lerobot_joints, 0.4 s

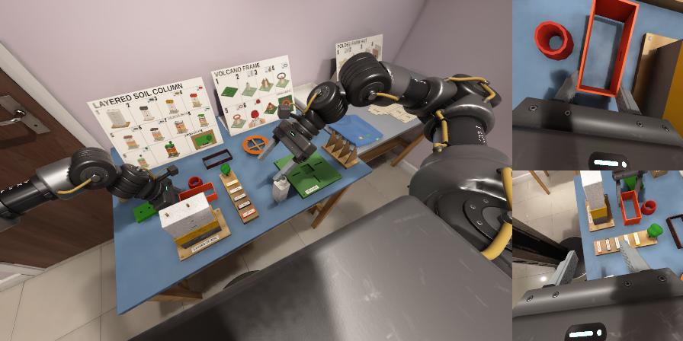R joints 84 65 -71 135 -57 23 -103, 377 -191 227, -5 71 -71, 100 8 1, 74. L joints 77 30 -91 103 -61 -5 -109, 497 83 30, 1 -43 -90, -100 -3 0, 58. Torso joints 685. Base. Head -25 52. Camera 119 -31 594, 56 -26 -79, -42 -91 0
{"right_j1.pos": 83.6, "right_j2.pos": 64.8, "right_j3.pos": -70.7, "right_j4.pos": 135.3, "right_j5.pos": -57.3, "right_j6.pos": 22.7, "right_j7.pos": -102.9, "right_grip.pos": 67, "left_j1.pos": 77.4, "left_j2.pos": 29.5, "left_j3.pos": -91.4, "left_j4.pos": 102.7, "left_j5.pos": -60.6, "left_j6.pos": -4.6, "left_j7.pos": -109.2, "left_grip.pos": 53, "t1.pos": 685.1, "forward.pos": 0.0, "left.pos": 0.0, "turn_left.pos": 0.0, "pan.pos": -24.5, "tilt.pos": 51.9}

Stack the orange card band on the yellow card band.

{"right_j1.pos": 83.4, "right_j2.pos": 64.7, "right_j3.pos": -70.8, "right_j4.pos": 135.3, "right_j5.pos": -57.2, "right_j6.pos": 22.6, "right_j7.pos": -103.1, "right_grip.pos": 67, "left_j1.pos": 87.1, "left_j2.pos": 31.1, "left_j3.pos": -87.5, "left_j4.pos": 111.2, "left_j5.pos": -66.9, "left_j6.pos": 1.9, "left_j7.pos": -98.3, "left_grip.pos": 51, "t1.pos": 686.3, "forward.pos": 0.0, "left.pos": 0.0, "turn_left.pos": 0.0, "pan.pos": -24.5, "tilt.pos": 51.9}
